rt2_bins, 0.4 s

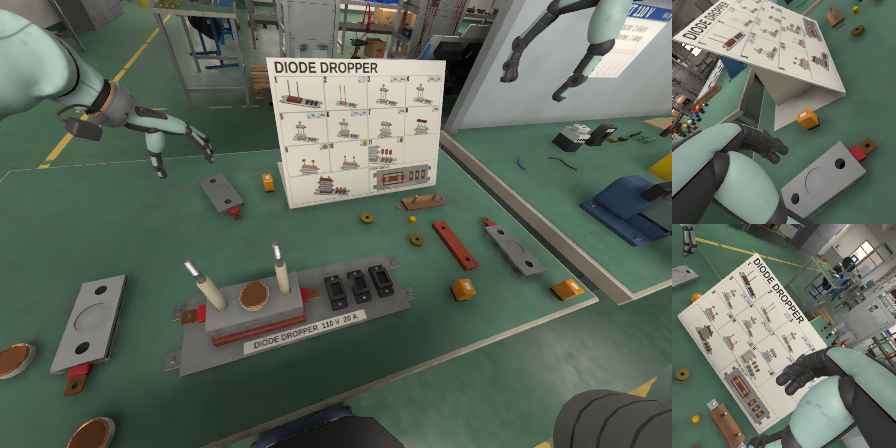R 467 -370 321, -1 0 -100, 98 21 -1, 53, tips 13 6 104, 20 72 105, 5 72 106. L 668 120 114, -1 0 -100, -49 87 1, 75, tips 13 4 104, 20 -83 106, 6 -83 105. Base. Camera 236 -28 396, 60 -25 -76, -29 -95 9

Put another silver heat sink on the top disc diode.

0 128 127 128 128 128 128 87 128 128 128 128 128 128 128 128 128 146 105 95 127 127 108 19 128 128 128 128 128 128 128 128 128 128 128 128
